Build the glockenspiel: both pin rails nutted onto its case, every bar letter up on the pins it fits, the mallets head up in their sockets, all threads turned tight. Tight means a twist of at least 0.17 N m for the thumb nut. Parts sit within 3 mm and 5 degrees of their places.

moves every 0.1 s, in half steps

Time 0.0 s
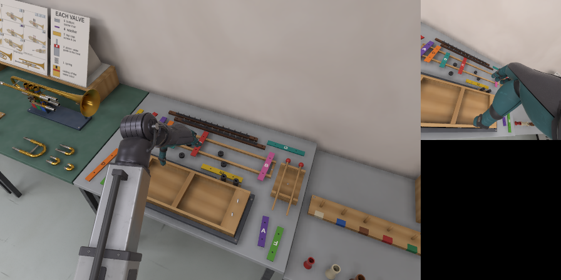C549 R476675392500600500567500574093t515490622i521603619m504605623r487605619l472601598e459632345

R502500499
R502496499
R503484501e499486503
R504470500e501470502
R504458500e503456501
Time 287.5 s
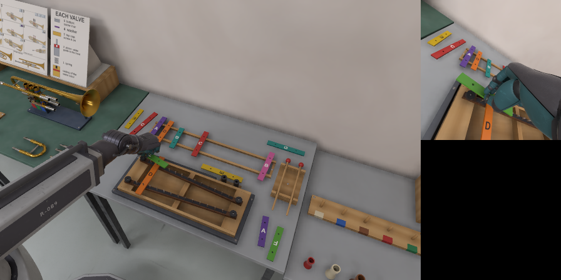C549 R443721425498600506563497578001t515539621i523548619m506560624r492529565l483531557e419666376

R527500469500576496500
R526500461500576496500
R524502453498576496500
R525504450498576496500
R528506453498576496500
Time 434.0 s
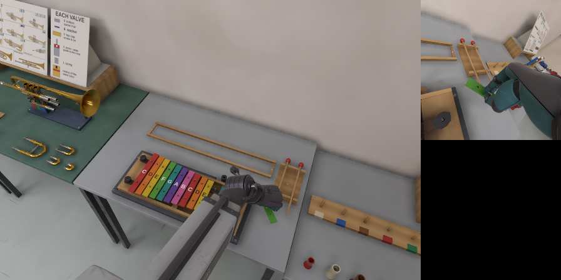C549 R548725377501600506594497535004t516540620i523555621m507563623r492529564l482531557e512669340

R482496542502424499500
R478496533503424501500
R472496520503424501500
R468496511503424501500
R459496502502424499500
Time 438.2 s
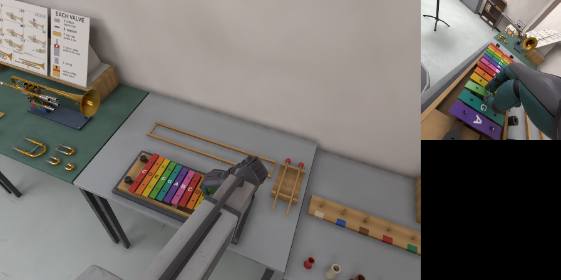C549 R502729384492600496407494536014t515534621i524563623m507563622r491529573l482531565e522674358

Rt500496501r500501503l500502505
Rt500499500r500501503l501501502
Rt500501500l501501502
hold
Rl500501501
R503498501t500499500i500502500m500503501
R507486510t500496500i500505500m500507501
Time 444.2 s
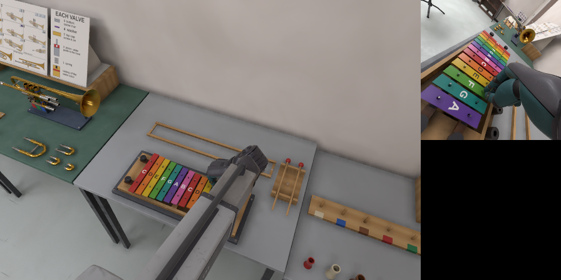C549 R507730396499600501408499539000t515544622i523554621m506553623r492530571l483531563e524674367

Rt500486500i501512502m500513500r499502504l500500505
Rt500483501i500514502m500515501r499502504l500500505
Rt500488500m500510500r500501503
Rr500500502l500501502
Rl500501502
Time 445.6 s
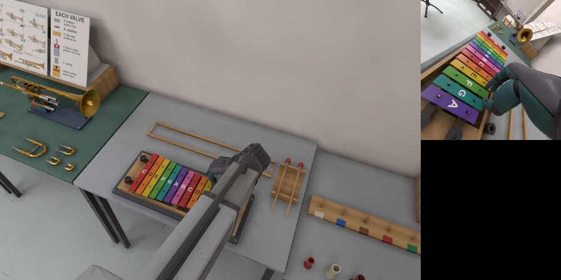C549 R509727396499600501409499541022t515529622i524565623m506566623r492532578l482532570e525671366

R579490511500536500500t500501500m500499500
R588502513500556500500t501507498i500495499m500497499r500499498l501500499
R584506513500574500500t500502500i500499500m500499500r500500499l501500500
R579510511499586498500t500503499i500498499m500498499
R574510511499590498500t499498501i500502500m500500501l500500501
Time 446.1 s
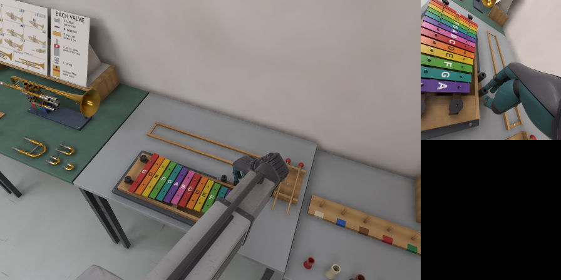C549 R531727399499600500450500586013t515534621i524561622m506562622r492532578l482532570e535671359

R575510513501594497500
R574510511501592497500
R574510511501594497500
R572510512501592497500
R573510514500594496500
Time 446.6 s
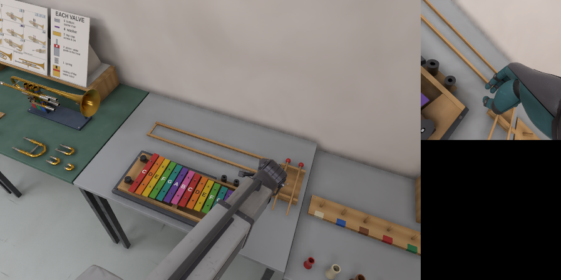C549 R548729402498600500522501597015t515532622i524563622m506563623r492532578l482532570e533673354

R573510514500592496500
R573510514500592496500
R573510514500592496500
R573508514500592496500
R575508513498592496500
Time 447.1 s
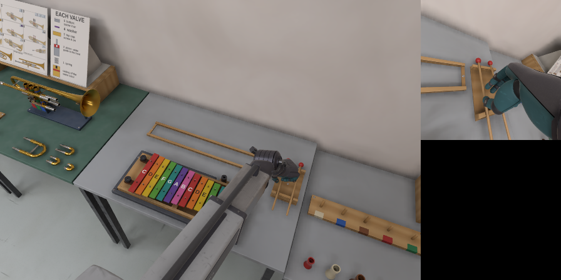C549 R569732405499600500591501542015t515532622i524563623m506563623r492532578l482532570e533676367

R576508515498592496500
R580508515498594496500
R582504514499592498500
R579500513499586498500
R550500507498556496500
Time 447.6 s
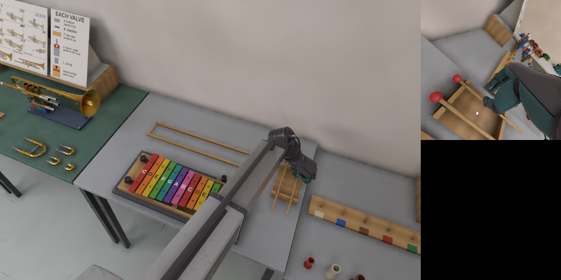C549 R589733409499600501594501465015t515532622i524563623m506563623r492532578l482532570e548678392

R519500502
hold
hold
hold
R503500501t500492500i498497499m498496500r500497497l501498496
Rt501488500i498493498m499492497r500498496
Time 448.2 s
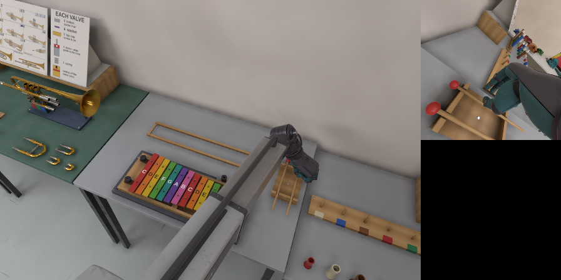C549 R589733409500600500592500461016t515530622i523562622m506562623r492531577l482531569e550678395

Rt500488500i498492498m499492497r500498496l501499496
Rt500492500i499492498m500493497r500498495l501499497
Ri499493497m500493496
Ri499493497m500493496r500498496
Ri500493497m500493496r500498496
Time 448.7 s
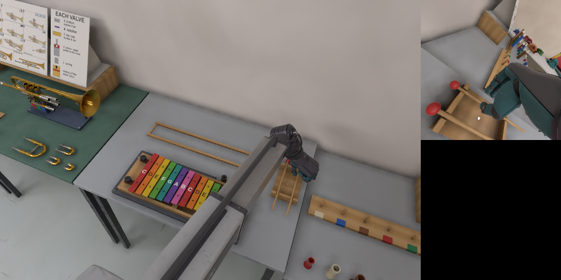C549 R589733409500600500592500461016t515518622i521550618m505549618r492528572l483529564e550678395

Ri500494497m500494496
hold
hold
R502512499499502503500
R503524496499504503500
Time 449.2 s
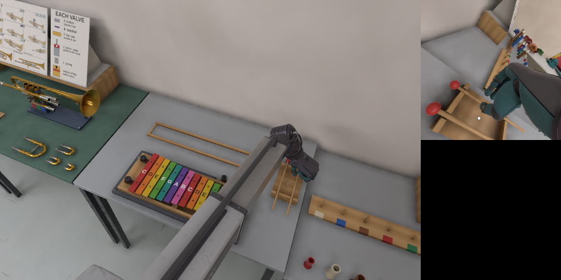C549 R589734409500600500592500461010t515518622i521544615m505543614r492526570l482529563e550679395

R503528496
R502524499501502502500
R502520499
R502516499
R498512501
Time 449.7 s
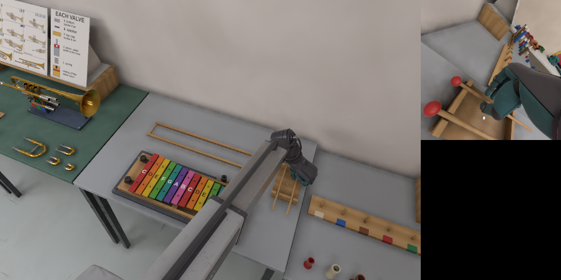C549 R590740409499600500591501459010t515518622i521544615m505543614r492526570l482529563e551684396

R495506503
hold
hold
hold
hold
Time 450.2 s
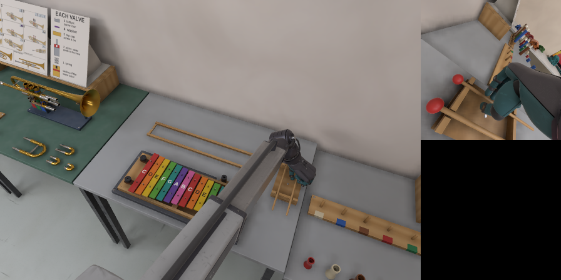C549 R589741409499600500591501459010t515518622i521544615m505543614r492526570l482529563e550685396

hold
hold
hold
R500500500
Rt497503501
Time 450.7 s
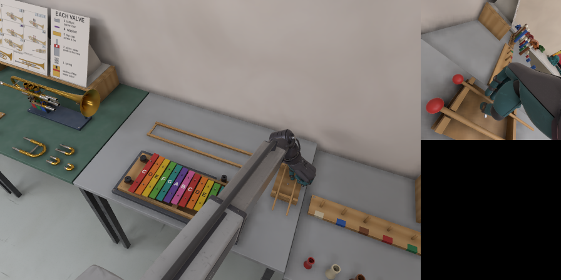C549 R589741409499600500591501459010t515518622i521544615m505543614r492526570l482529563e550685396

Rt497502501
Rt497503501
R502500499t499505500
Rt500505500
Rt501506500
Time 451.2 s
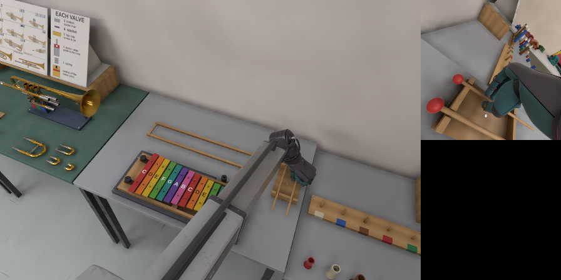C549 R589741409499600500591501459006t512522623i521544615m505543614r492526570l482529563e550685396

Rt501505500
Rt501506500
Rt502506500i500499500
hold
Rm500500501
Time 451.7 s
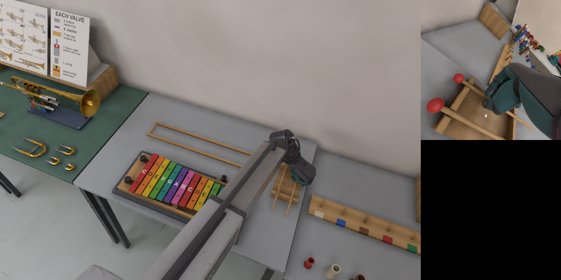C549 R589741409499600500591501459002t513527624i521544616m505544614r492526570l482529563e550685396

Rt501505499i499497499
Ri499497498
R502494499i500498499
R502484499
R497468499
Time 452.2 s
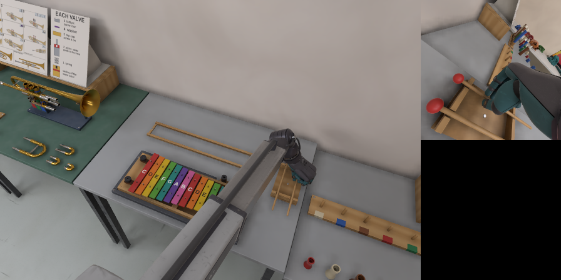C549 R589740409499600500591501459002t513527624i520544616m505544615r492526570l482529563e550683396

R491450500
R482434500504496500500
R472426498514492502500
R462424494524486504500
R453424494534482506500
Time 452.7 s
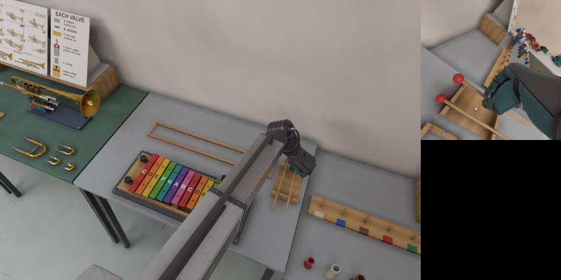C549 R582723409497600509593506465002t513527624i521544616m505544615r492526570l482529563e544668389

R450428493541478507500
R447430492545476510500
R447434492546476509500
R444436494549474510500
R442442495551474509500
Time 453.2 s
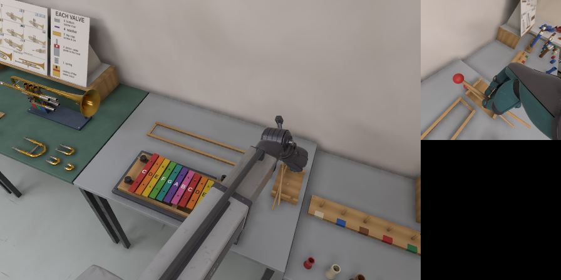C549 R568705409486588545597521491002t513527624i521544616m505544615r492526570l482529563e534654365

R437446495554472510500
R437450493554470510500
R437456495554470510500
R438462496554472510500
R438466496554472512500
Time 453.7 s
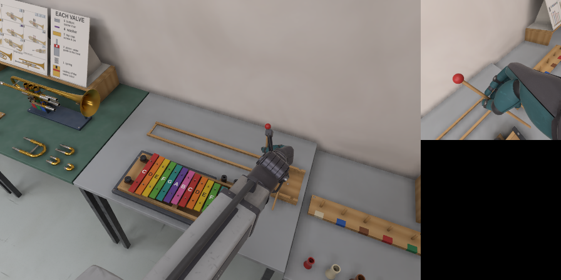C549 R550691409465558573594524526002t513527624i521544616m505544615r492526570l482529563e527655343

R436474495554472512500
R431480495554472510500
R425488496554470510500
R420492496554470510500
R424502499551474509500
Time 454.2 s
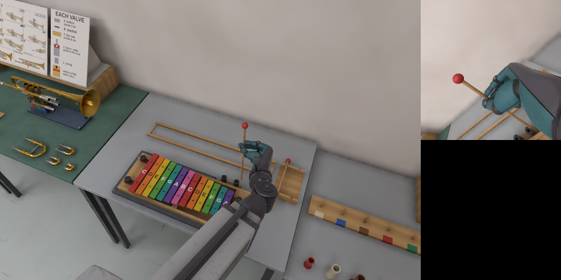C549 R531685408444522580583513555002t513527624i521544616m505544615r492526570l482529563e522669333

R427518504541480507500
R447524505527486505500
R473516504
hold
hold
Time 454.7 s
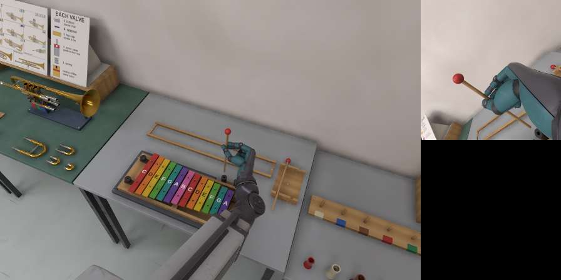C549 R517687409434500575575500566002t513527624i521544616m505544615r492526570l482529563e517681334

hold
hold
R503514501496500500500
R502526504491498500500
R502528504491498500500
R503524501
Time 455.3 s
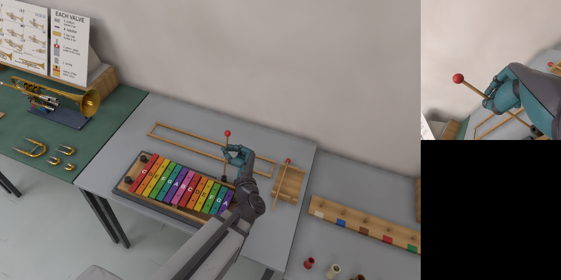C549 R517690409433503574574503567002t513527624i521544616m505544615r492526570l482529563e518682334

R502514499
hold
hold
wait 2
R503504501500502500500
R503506501
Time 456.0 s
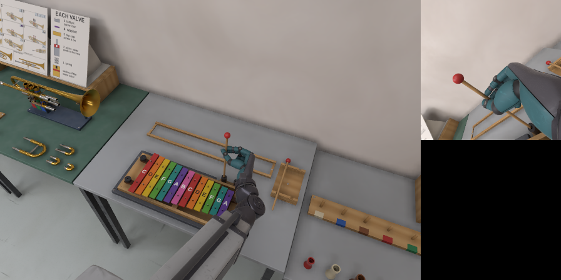C549 R517693409433504574574504567002t513527624i521544616m505544615r492526570l482529563e518683334

R503508501
R503510501
R502512499
R502510499
R502506499
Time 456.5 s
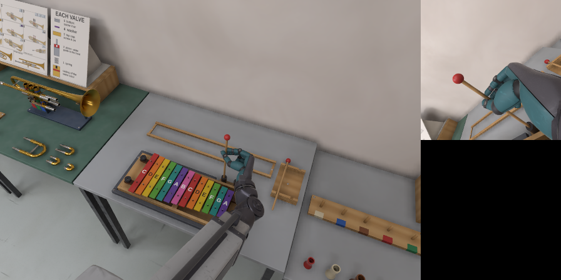C549 R517696409433504575575503566002t513527624i521544616m505544615r492526570l482529563e518686334

hold
hold
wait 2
R503510501
R503520501
R503524501
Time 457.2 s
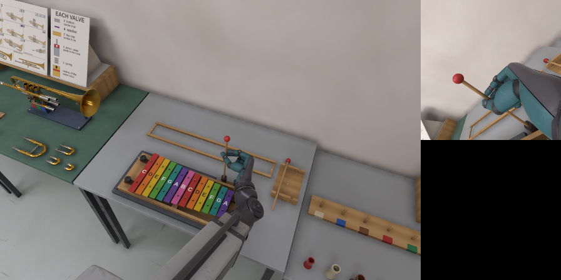C549 R517698409433504575575504566002t513527624i521544616m505544615r492526570l482529563e518688335

R500524500
R500524500
R503522501
R503514501
hold
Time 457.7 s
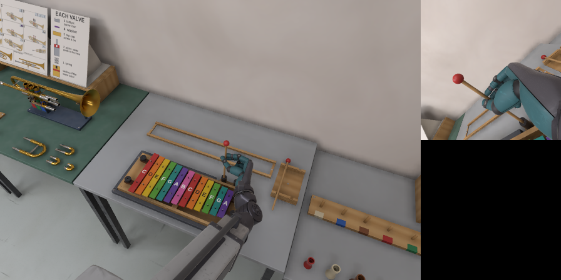C549 R517703409433504575575503566002t513527624i521544616m505544615r492526570l482529563e518692335

R502500499
hold
Rt501496500i500500499m500500499
Rt504492500i500501500
Rt505490501
Rt504491501i500499500
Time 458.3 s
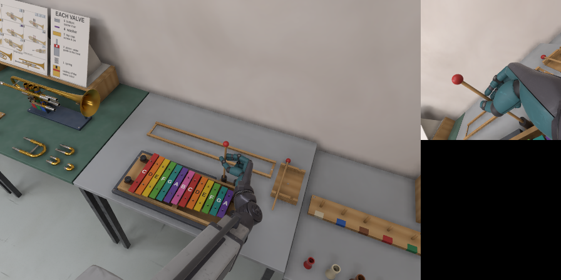C549 R517703409433504575575503566009t516520624i521544616m505544614r492526570l482529563e518692335

Rt500491500
Rt497492500m500499500
Rt497492500
Rt498494500
Rt499495500
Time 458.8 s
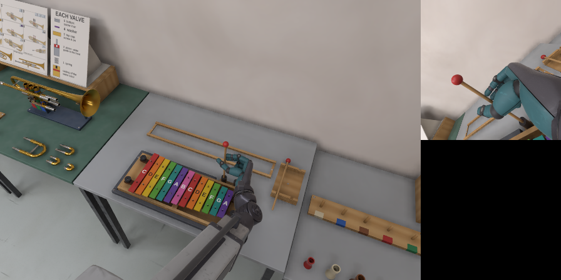C549 R517703409433504575575503566021t515507625i521543615m505543614r492526570l482529563e518692335

hold
hold
R508500498
R513500496
R517500490
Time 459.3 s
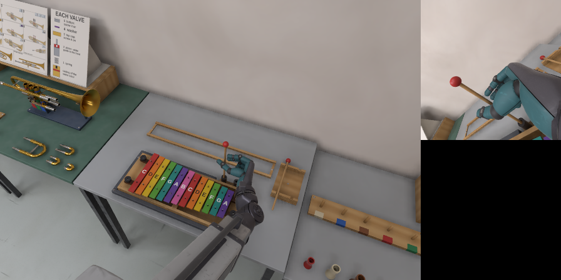C549 R519703409433504575575504566023t514505625i521543615m505543614r492526570l482529563e519692335

R522498481
R528498471
R533498467
R525498477
hold
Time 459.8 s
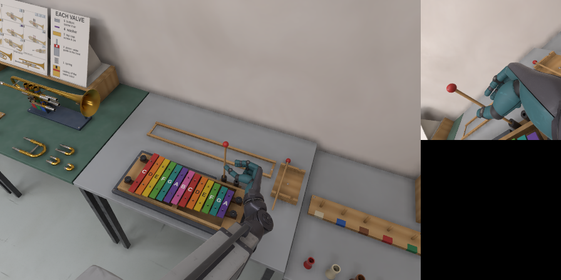C549 R524703402434504575575504566023t514505625i521543615m505543614r492526570l482529563e524692329

R502500499
hold
R507502501496502500500
R540506510481510498500
R574514515466518494500
R578524516454526491500
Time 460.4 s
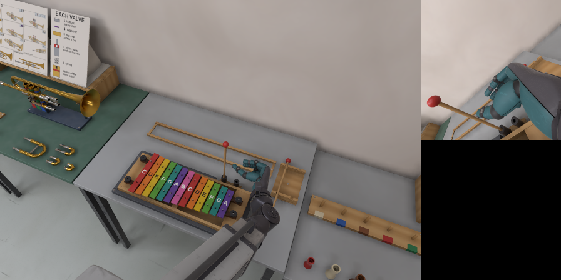C549 R534706404440519578580512559023t514505625i521543615m505543614r492526570l482529563e527687330

R566534513446530488500
R554536512446532488500
R550534512448530489500
R544530512455526490500
R544528512457524489500
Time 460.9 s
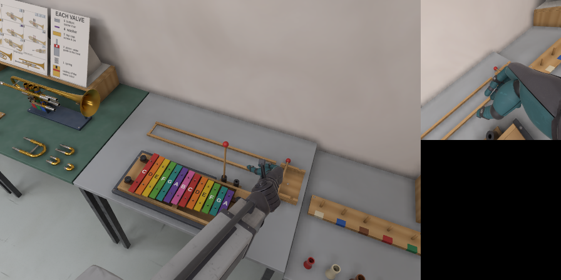C549 R548716407462557573592525529023t514505625i521543615m505543614r492526570l482529563e527676340

R545532514453526489500
R552538515446530488500
R558542519441532488500
R566550522431538486500
R574554524423542484500
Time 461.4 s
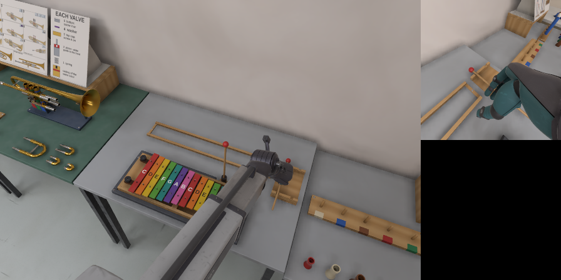C549 R563728410485590541597521489023t514505625i521543615m505543614r492526570l482529563e530673364

R580540528421544483500
R583522529423544484500
R556508520448528489500
R522504509475512494500
hold
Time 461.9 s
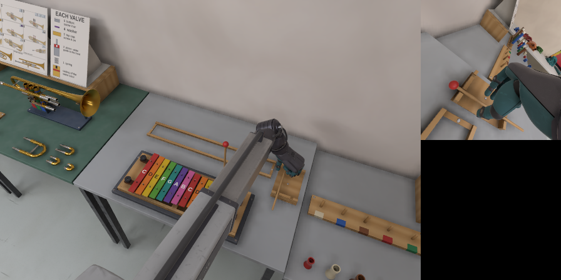C549 R577733414500600500592500460023t514505625i521543615m505543614r492526570l482529563e540678399

hold
R502500499
hold
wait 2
R502512499
R504524498503500501500
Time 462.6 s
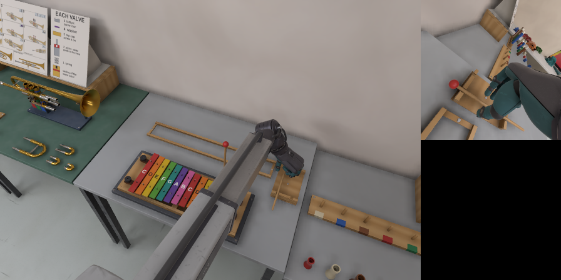C549 R577734414500600499592500460023t514505625i521543615m505543614r492526570l482529563e539679400

R504528500
R503524501
R500522500
R500518500
R498512501
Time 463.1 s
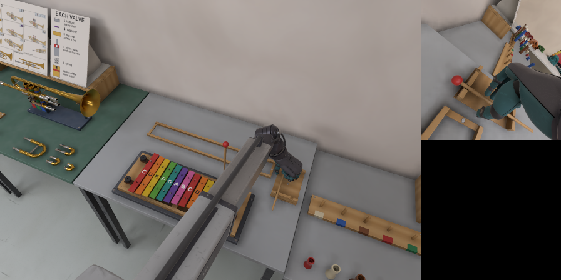C549 R577741414499600501592501460023t514505625i521543615m505543614r492526570l482529563e540684399

R496506502
hold
hold
R500500500
hold
hold
